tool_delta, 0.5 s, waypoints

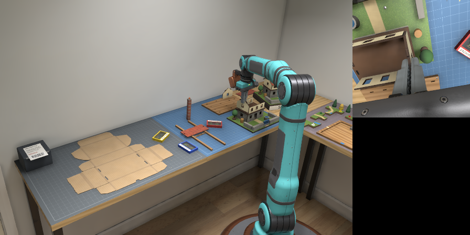R 402 812 1740, 0 100 0, -79 0 -61, 3. Base. Camera 942, 1 47 88, 100 -3 0

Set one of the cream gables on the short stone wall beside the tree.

R500499505500500500497 B500500500
